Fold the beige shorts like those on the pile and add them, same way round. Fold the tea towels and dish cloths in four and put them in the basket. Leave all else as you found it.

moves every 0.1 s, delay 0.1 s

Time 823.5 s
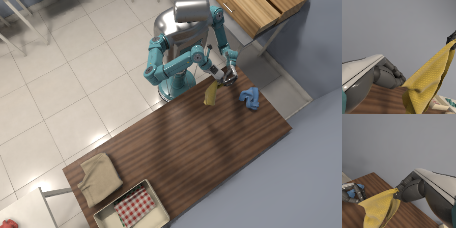C573 R567740375530595506569483430000t514543624i522550626m506549626e474739380 L588784389431517430432519571000t512458624i521455624m503448626e609830493

R500497500497501503500 L487508494494501512500e490506507
R499498501498500502500 L491506495496501508500e493504504
R500499501499500501500 L495504497498501504500
hold
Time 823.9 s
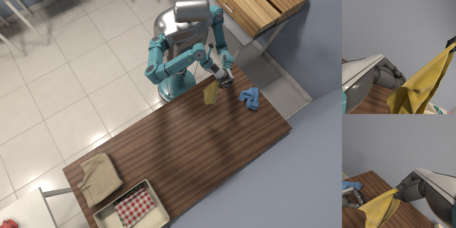C573 R567739375527596503569483430000t514543624i522550626m506549626e476737381 L583786387428501430431514571000t512458624i521455624m503448626e605833496

hold
hold
hold
hold
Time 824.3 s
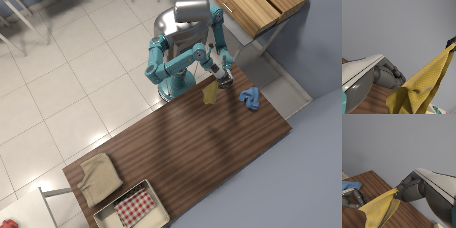C573 R567739375527596502569483430000t514543624i522550626m506549626e476737381 L583786387428500430431514571000t512458624i521455624m503448626e604833496

hold
hold
hold
L502501501499500501500t507470486i498515492m501511494
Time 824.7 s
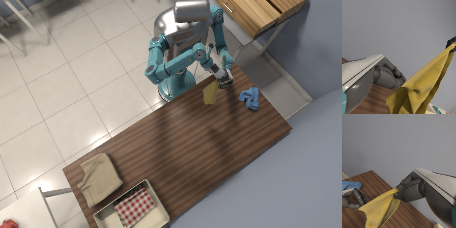C573 R567739375527596502569483430000t514543624i522550626m506549626e476737381 L583786387428500430431514571000t512458624i521455624m503448626e604833496

L504502503499500502500t505488494i500500499m501499497
L506503504500500502500t504512500i501481502m501486499
L507504504500500503500t504521500i501476502m501482500
L508505504499500503500t504524501i499478501m501482500
